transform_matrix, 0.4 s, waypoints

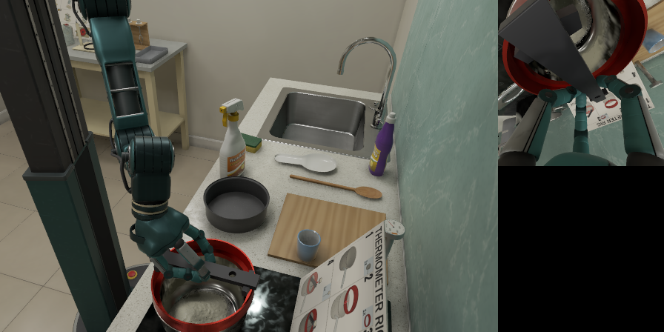R 313 -451 1086, 57 -17 -80, 81 26 53, 17, tips 0 -7 152, 31 18 156, -7 4 152. Base. Camera 366 -884 1641, 5 81 -58, 100 -4 4
matrix: -0.122 0.809 0.575 0.313 0.951 0.261 -0.166 -0.451 -0.285 0.526 -0.801 1.086; gripper: 0.017; thumb: 0.000 -0.007 0.152; index: 0.031 0.018 0.156; middle: -0.007 0.004 0.152
base: 0.000 0.000 0.000

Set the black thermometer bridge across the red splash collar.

matrix: -0.138 0.813 0.565 0.314 0.955 0.261 -0.141 -0.450 -0.262 0.520 -0.813 1.064; gripper: 0.002; thumb: 0.000 0.001 0.148; index: 0.015 0.008 0.152; middle: 0.004 -0.003 0.145
